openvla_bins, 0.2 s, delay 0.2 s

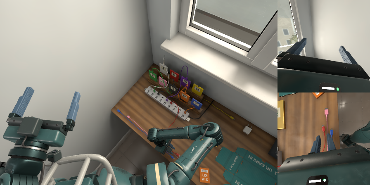R 205 357 1008, 59 59 55, -53 80 -28, 21. L -218 6 412, 8 -86 50, -99 -10 -2, 110. Base. Camera 1142, -15 -41 -90

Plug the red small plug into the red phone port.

138 134 135 128 128 128 48 128 128 128 128 128 128 255 128 128 128
